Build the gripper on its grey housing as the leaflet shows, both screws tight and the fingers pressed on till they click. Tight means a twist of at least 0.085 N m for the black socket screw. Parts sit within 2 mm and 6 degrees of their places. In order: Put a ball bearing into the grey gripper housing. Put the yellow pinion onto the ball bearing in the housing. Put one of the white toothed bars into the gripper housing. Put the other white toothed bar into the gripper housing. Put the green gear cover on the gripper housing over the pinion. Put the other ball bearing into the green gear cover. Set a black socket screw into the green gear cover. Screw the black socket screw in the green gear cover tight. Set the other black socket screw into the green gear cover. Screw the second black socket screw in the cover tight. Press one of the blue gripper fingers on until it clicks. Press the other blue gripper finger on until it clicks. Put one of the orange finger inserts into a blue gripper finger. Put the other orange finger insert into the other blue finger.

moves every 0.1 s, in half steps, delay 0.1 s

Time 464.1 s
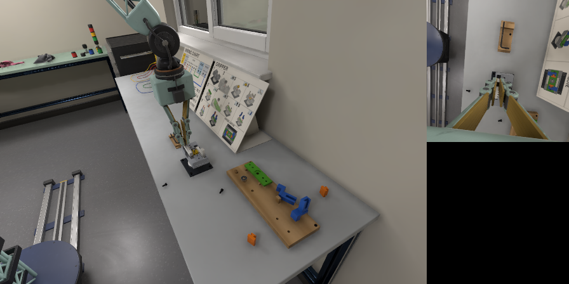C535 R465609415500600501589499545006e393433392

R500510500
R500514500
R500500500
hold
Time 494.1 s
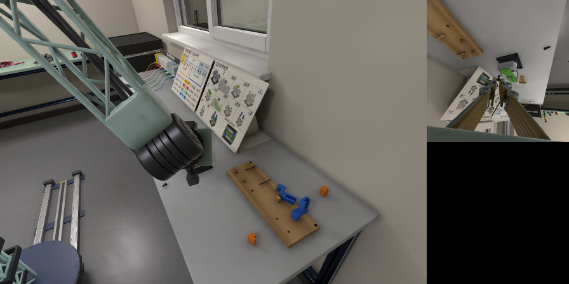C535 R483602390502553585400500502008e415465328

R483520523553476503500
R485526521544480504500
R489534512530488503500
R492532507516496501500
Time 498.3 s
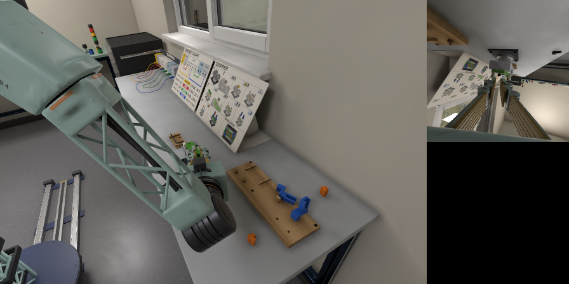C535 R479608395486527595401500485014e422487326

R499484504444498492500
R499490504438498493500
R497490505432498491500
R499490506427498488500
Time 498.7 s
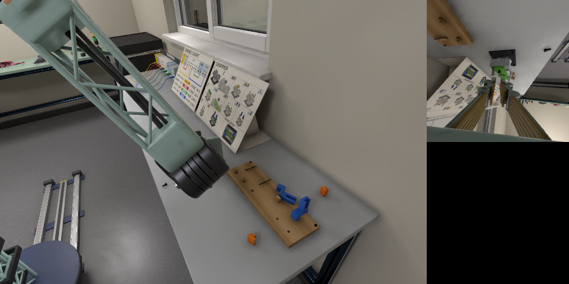C535 R479606396488560579401500486014e414460338

R498490508427498488500
R500492510428498490500
R500494510432498491500
R502494511439498491500
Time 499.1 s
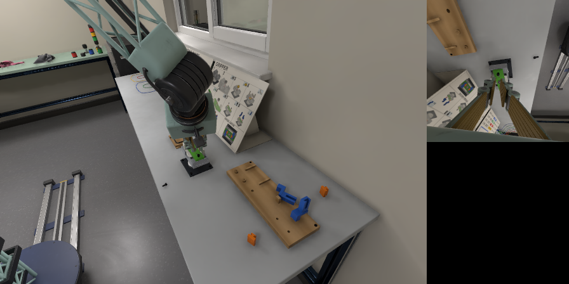C535 R479604397493590544401500485014e404440360

R500496508443498489500
R500498508449490489500
R500500508457474491500
R501500504469458493500
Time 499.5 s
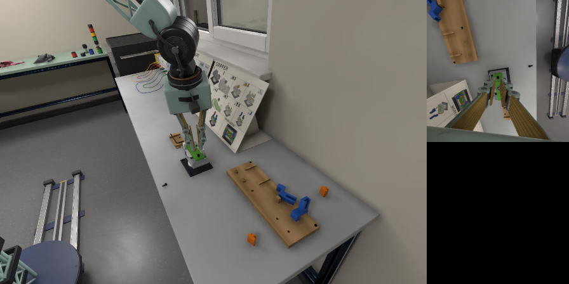C535 R478603399499599511402501480014e398435377

R502502500482444496500
R500502498492436498500
R501502496498432500500
R500502498500432500500
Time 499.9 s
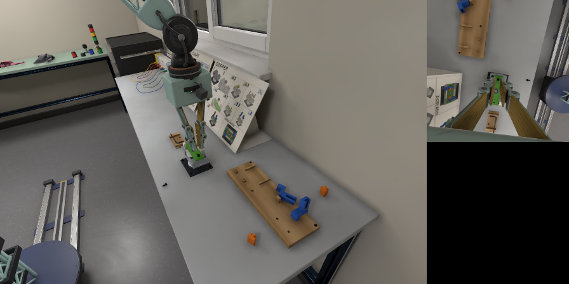C535 R479603399500600500419500442014e398435381

R501502496500434500500
R500502498500434500500
R500502498500434500500
R501502496500434500500
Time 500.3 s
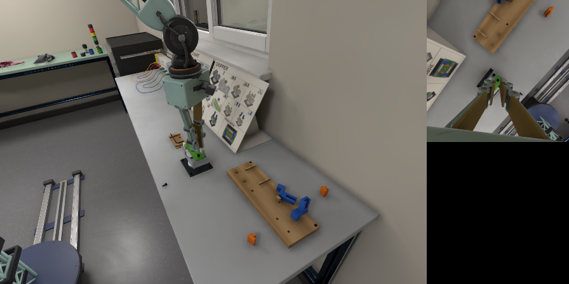C535 R479604399500600500457500410014e398435381

R501502496500434500500
R500500498500434500500
R500500498500432500500
R500502498500432500500
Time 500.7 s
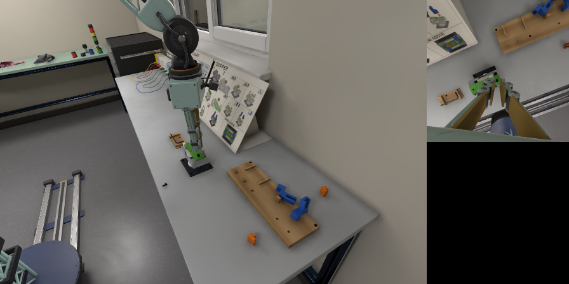C535 R479604398500600500505500400014e398435380

R500502498500434500500
R500502498500434500500
R500502498500434500500
R500502498500434500500
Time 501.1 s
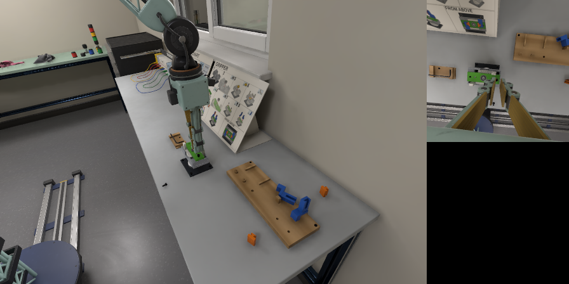C535 R479604397500600500553500415014e398436380

R500502498500434500500
R501502496500434500500
R501502496500434498500
R500502498500432498500
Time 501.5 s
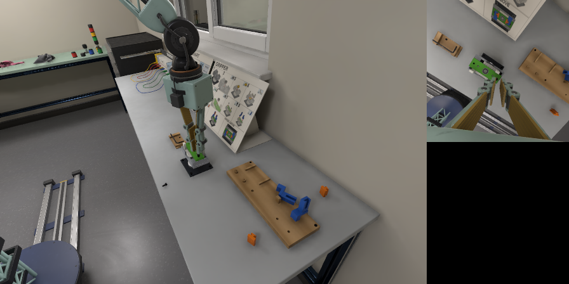C535 R479605397500600500590500456014e399436380

R498500498500432500500
R500500498500434500500
R500502498500434500500
R500504498500438500500
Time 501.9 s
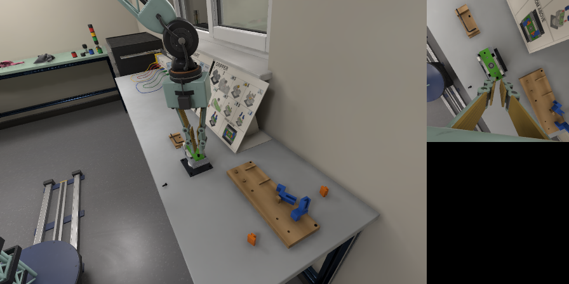C535 R479605396500600500600500499014e399436379

R500506498500450500500
R500510498500466500500
R500516500500482500500
R500518500
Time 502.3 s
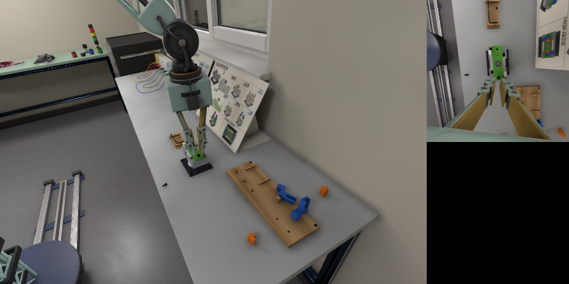C535 R479607396500600500595500531014e399437379

R500514500
R500508500
hold
R500500500
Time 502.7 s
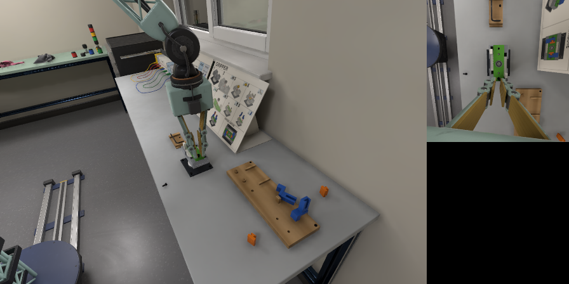C535 R479609396500600500595500532014e400439379

hold
hold
hold
R500502500
R500506500
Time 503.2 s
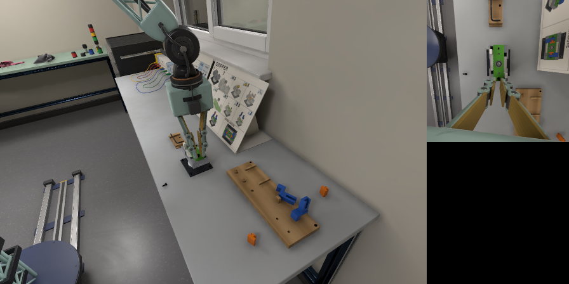C535 R479609396500600500595500532014e400439379

R500510500
R502512500
R502512500
R500508500500500500486
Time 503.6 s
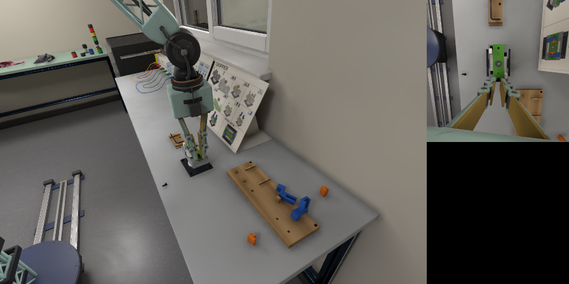C535 R480612396500600500595500532014e401440380

hold
R500500500
hold
R500500498500504500500
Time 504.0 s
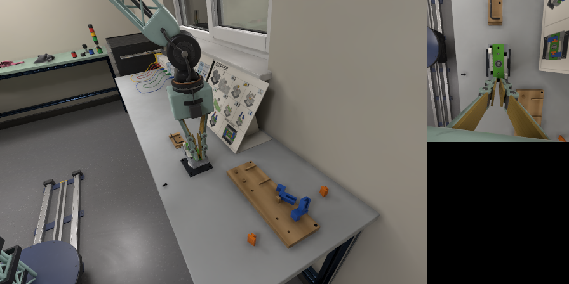C535 R480612396500600500595500532008e402441380

R497500497500534500500
R494500499500566500500
R492500500498580500500
R492500500500582502500
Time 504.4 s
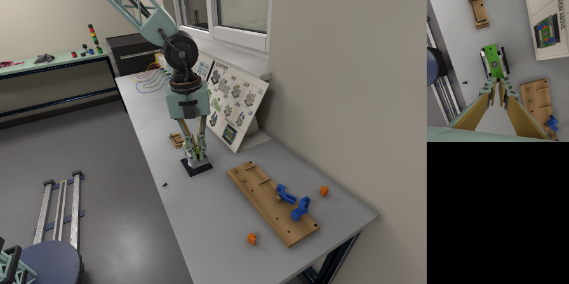C535 R478612396501600500600499493008e401439380

R493500503500582502500
R493500503502582502500
R495500503502582502500
R495500503502582500500
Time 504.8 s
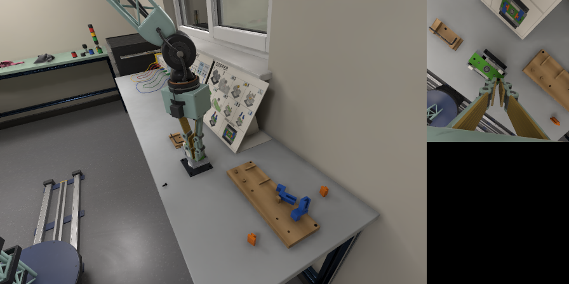C535 R477612397500600500577500437008e400439380

R495500505500582500500
R496502507500582500500
R498502508502582502500
R501502506502582502500
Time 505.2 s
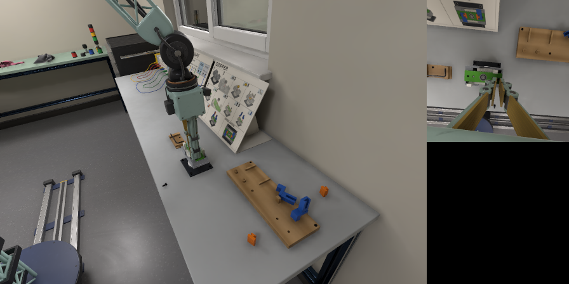C535 R476612398500600499527499404007e400438382

R501502506502578500510
R502502502502546498506
R502502498502508498500
R501502496502466500500
